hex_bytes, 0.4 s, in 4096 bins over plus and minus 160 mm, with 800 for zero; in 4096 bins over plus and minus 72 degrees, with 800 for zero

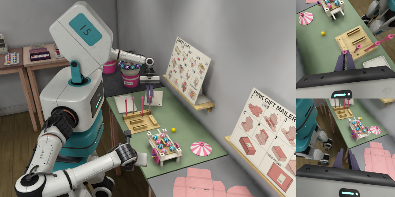R -48 842 858, 9 76 64, 99 0 -14, 20. L 19 942 1513, 2 87 -50, -100 0 -3, 8. Base. Camera 1054, 0 52 85, 100 -1 0

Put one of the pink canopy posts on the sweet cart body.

800800800800800800D7F8867FE703800800800FF7800800800
